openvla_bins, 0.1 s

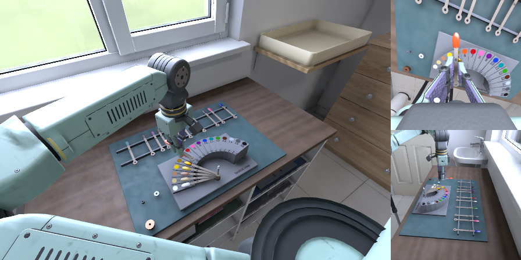R -50 54 552, 2 71 71, 65 -55 53, 7. Base. Camera 546, -3 -71 -70

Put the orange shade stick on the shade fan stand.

143 131 126 128 124 124 1 128 128 128
